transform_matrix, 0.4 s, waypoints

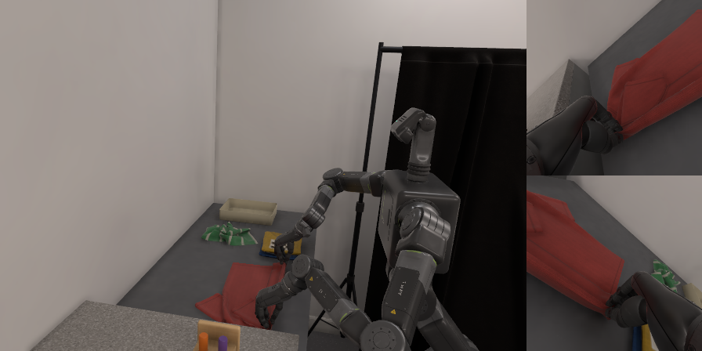R 416 -169 47, 0 0 -100, 100 0 0, 0, tips 15 37 125, 22 51 126, 3 49 126, -12 48 122, -28 49 109. L 416 217 48, 0 0 -100, -100 0 0, 0, tips 15 -36 125, 21 -50 126, 5 -51 127, -12 -47 122, -27 -49 110. Base. Camera 307 1186 760, 15 -96 -26, -98 -17 6
right matrix: -0.001 1.000 0.001 0.416 1.000 0.001 -0.001 -0.169 -0.001 0.001 -1.000 0.047; gripper: 0.000; thumb: 0.015 0.037 0.125; index: 0.022 0.051 0.126; middle: 0.003 0.049 0.126; ring: -0.012 0.048 0.122; little: -0.028 0.049 0.109
left matrix: 0.002 -1.000 0.002 0.416 -1.000 -0.002 -0.001 0.217 0.001 -0.002 -1.000 0.048; gripper: 0.000; thumb: 0.015 -0.036 0.125; index: 0.021 -0.050 0.126; middle: 0.005 -0.051 0.127; ring: -0.012 -0.047 0.122; little: -0.027 -0.049 0.110
base: 0.000 0.000 0.000

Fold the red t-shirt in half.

right matrix: -0.001 1.000 0.000 0.406 1.000 0.001 -0.001 -0.169 -0.001 0.000 -1.000 0.036; thumb: 0.020 0.077 0.105; index: 0.018 0.028 0.115; middle: 0.005 0.039 0.120; ring: -0.012 0.047 0.122; little: -0.027 0.049 0.109
left matrix: 0.002 -1.000 -0.001 0.407 -1.000 -0.002 -0.001 0.217 0.001 0.001 -1.000 0.036; thumb: 0.020 -0.074 0.105; index: 0.019 -0.029 0.116; middle: 0.005 -0.038 0.120; ring: -0.012 -0.048 0.122; little: -0.027 -0.050 0.110
